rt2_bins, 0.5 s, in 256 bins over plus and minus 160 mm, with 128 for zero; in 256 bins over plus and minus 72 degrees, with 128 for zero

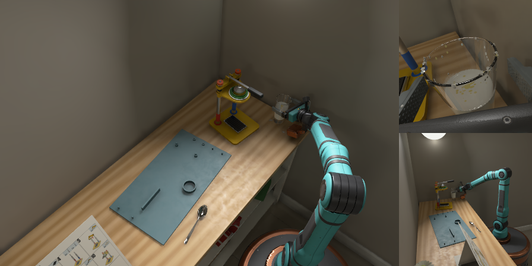R 658 -301 126, 96 9 -25, 10 -100 0, 105. Base. Camera -181 640 1347, 56 -31 -77, -49 -87 0

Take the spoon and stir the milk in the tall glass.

0 77 126 142 122 129 129 113 128 128 128
